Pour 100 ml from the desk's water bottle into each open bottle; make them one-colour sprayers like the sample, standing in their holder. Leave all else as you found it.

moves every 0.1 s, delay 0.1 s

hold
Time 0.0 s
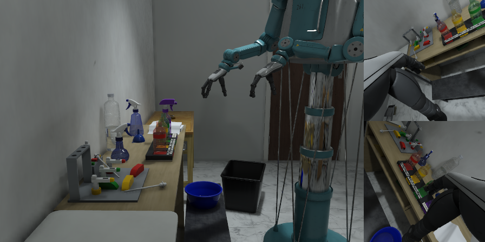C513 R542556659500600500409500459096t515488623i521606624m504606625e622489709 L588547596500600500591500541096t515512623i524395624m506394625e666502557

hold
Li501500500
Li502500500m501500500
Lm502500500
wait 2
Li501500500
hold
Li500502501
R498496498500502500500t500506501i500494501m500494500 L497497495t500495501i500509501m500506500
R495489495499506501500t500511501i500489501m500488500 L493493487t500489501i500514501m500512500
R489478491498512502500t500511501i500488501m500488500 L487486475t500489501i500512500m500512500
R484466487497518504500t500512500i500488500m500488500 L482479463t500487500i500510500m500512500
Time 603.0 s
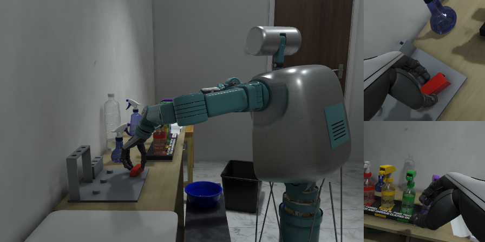C513 R524571663458577452409465524032t515524624i521570625m504571625e630578685 L454612548512599496595488471036t515479624i524428626m506428626e506543480

hold
hold
hold
Lt500494500i500506500m500506500
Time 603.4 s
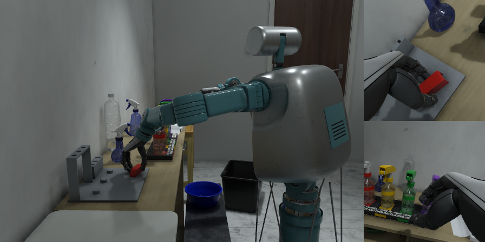C513 R524571663458577452409465524032t515524624i521570625m504571625e630578685 L454613548512599496595488471036t515479624i524428626m506428626e506543481

hold
Li500506500m500506500
Lt500496500i500506500m500506500
Lt500496500i500506500m500506500
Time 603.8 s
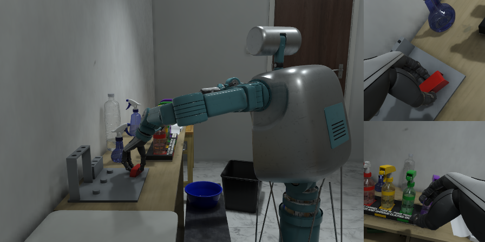C513 R524571663458577452409465524032t515524624i521570625m504571625e630578685 L454613548512599496595488471024t515473624i524435626m506434626e506543481

Lt500500499i500501500m500502499
Lt501489497i499505498m500505497
Lt502478493i499509496m500509495
Lt503471490i498513495m499513494
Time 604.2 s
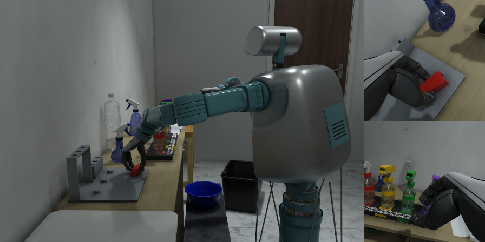C513 R524571663458577452409465524032t515524624i521570625m504571625e630578685 L454613548512599496595488471020t515472624i524437625m506437625e506543481

hold
Li498514495
hold
hold
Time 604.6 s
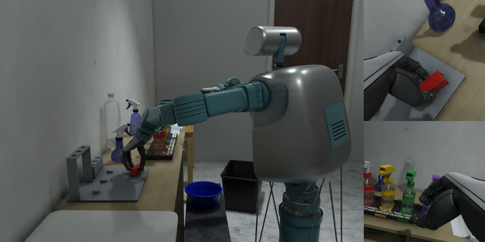C513 R524571663458577452409465524032t515524624i521570625m504571625e630578685 L454613548512599496595488471019t515471624i524437625m505437625e506543481

hold
hold
hold
hold
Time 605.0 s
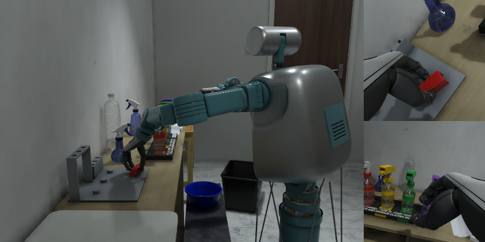C513 R524571663458577452409465524032t515524624i521570625m504571625e630578685 L454613548512599496595488471019t515471624i524437625m505437625e506543481

hold
hold
hold
hold
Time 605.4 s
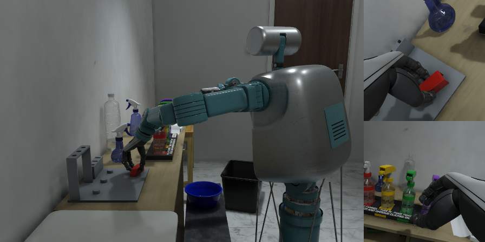C513 R524571663458577452409465524032t515524624i521570625m504571625e630578685 L454613548512599496595488471019t515471624i524437625m505437625e506543481

hold
hold
hold
hold
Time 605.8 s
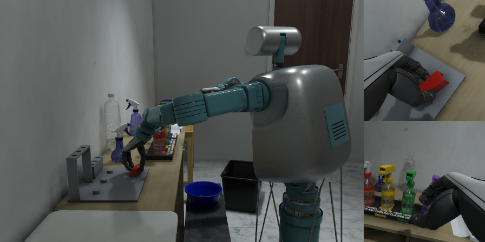C513 R524571663458577452409465524032t515524624i521570625m504571625e630578685 L454613548512599496595488471019t515471624i524437625m505437625e506543481

hold
hold
hold
hold
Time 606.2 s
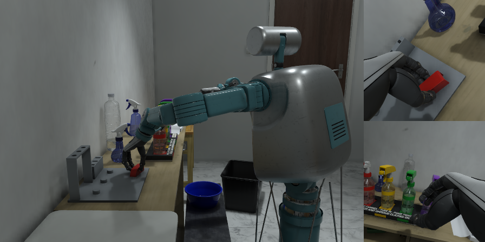C513 R524571663458577452409465524032t515524624i521570625m504571625e630578685 L454613548512599496595488471019t515471624i524437625m505437625e506543481

hold
hold
hold
hold
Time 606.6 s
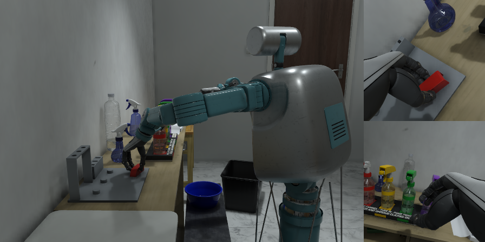C513 R524571663458577452409465524032t515524624i521570625m504571625e630578685 L454613548512599496595488471019t515471624i524437625m505437625e506543481

hold
hold
hold
hold
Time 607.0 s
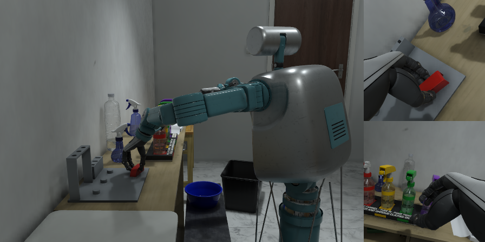C513 R524571663458577452409465524032t515524624i521570625m504571625e630578685 L454613548512599496595488471019t515471624i524437625m505437625e506543481

hold
hold
hold
Lt502473490
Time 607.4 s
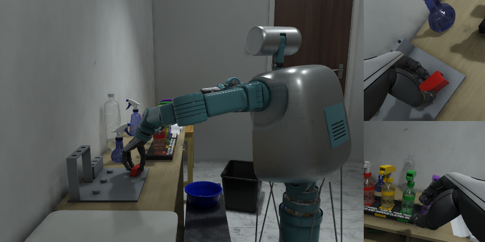C513 R524571663458577452409465524032t515524624i521570625m504571625e630578685 L454613548512599496595488471019t515471624i524437625m505437625e506543481

hold
hold
hold
L500491499
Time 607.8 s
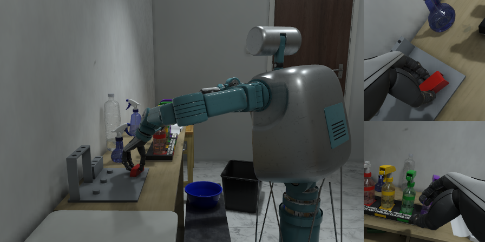C513 R524571663458577452409465524032t515524624i521570625m504571625e630578685 L454613548512599496595488471019t515471624i524437625m505437625e506543481

L500480501
L501467507500501500500
L502458515500503500500
L503451525500506500500
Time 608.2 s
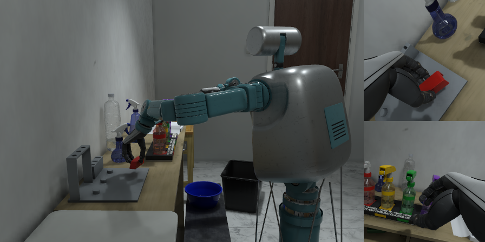C513 R524571663458577452409465524032t515524624i521570625m504571625e630578685 L454601551512599496594488469019t515471624i524437625m505437625e506542480

L504447533500508500500
L504446537500510500500
L505446538500512500500e478491529
L508447539500516500500e479486531
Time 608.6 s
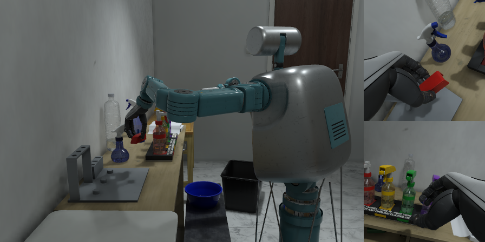C513 R524571663458577452409465524032t515524624i521570625m504571625e630578685 L455579566511599495589488456019t515471624i524437625m505437625e498540490

L510449539500521500500e482483532
L512456538500528500500
L515463537500533500500
L517473533500535500500
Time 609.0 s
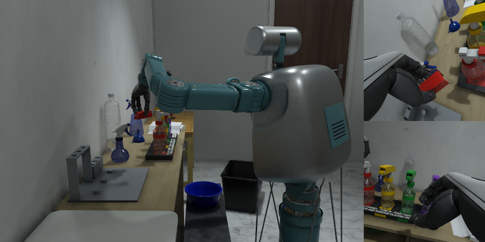C513 R524571663458577452409465524032t515524624i521570625m504571625e630578685 L460560582508599491566488426019t515471624i524437625m505437625e491534503

L518482529500535500500
L519492524500534500500
L521498521500533501500
L522503519500529501500
